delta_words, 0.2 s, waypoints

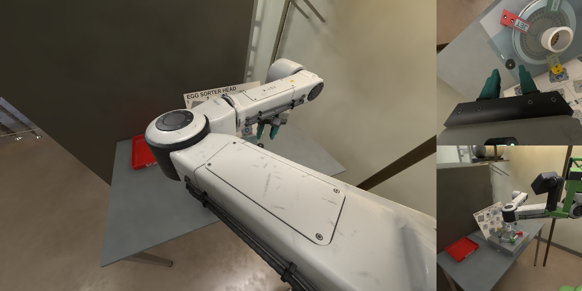R 183 397 407, 0 100 -1, -100 0 4, 41. Base. Camera 1444, 0 75 66, 100 0 0

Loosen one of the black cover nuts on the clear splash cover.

R left 3 down 6 away 2 tipaway 0 B500500500
